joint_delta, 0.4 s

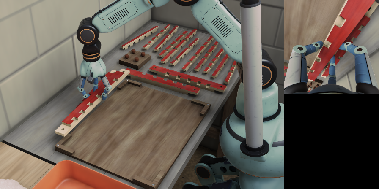R joints -27 27 85 -4 59 28, 464 250 84, -4 2 -100, 100 2 -4, 42, tips 0 -33 146, 22 16 145, -22 16 145. Torso joints 166. Base. Camera -245 1161 889, 40 -71 -58, -87 -49 0

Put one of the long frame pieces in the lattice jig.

R496498557502452510485t500513496i494492497m506491497 B500500500
